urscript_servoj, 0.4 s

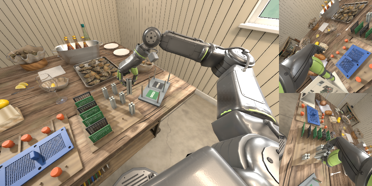R joints 99 52 -85 101 112 -67 -26, 467 -148 231, 2 -1 -100, 27 96 -1, 21, tips 15 29 124, 24 65 125, 6 65 125, -10 43 56, -22 42 51. L joints 111 93 -70 118 -87 93 -154, 354 413 324, 1 -1 -100, -100 0 -1, 96, tips 15 12 123, 21 -106 124, 4 -106 125, -13 -107 122, -28 -104 102. Torso joints 335. Base. Camera 95 -33 546, 64 -30 -71, -42 -91 0
servoj([1.7307, 0.9088, -1.4780, 1.7618, 1.9596, -1.1746, -0.4560]) # right
rq_move(200) # right
set_thumb([0.015, 0.029, 0.124]) # right
set_index([0.024, 0.065, 0.125]) # right
set_middle([0.006, 0.065, 0.125]) # right
set_ring([-0.010, 0.043, 0.056]) # right
set_little([-0.022, 0.042, 0.051]) # right
servoj([1.9384, 1.6198, -1.2192, 2.0622, -1.5215, 1.6210, -2.6931]) # left
rq_move(0) # left
set_thumb([0.015, 0.012, 0.123]) # left
set_index([0.021, -0.106, 0.124]) # left
set_middle([0.004, -0.106, 0.125]) # left
set_ring([-0.013, -0.107, 0.122]) # left
set_little([-0.028, -0.104, 0.102]) # left
set_torso([0.335])
set_base([0.000, 0.000, 0.0000])

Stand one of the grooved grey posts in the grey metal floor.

servoj([1.7516, 0.9841, -1.5045, 1.7599, 1.8219, -1.1258, -0.2276]) # right
rq_move(239) # right
set_thumb([0.017, 0.046, 0.119]) # right
set_index([0.022, 0.054, 0.122]) # right
set_middle([0.006, 0.057, 0.121]) # right
set_ring([-0.010, 0.042, 0.056]) # right
set_little([-0.021, 0.041, 0.051]) # right
set_base([0.000, 0.000, -0.0002])
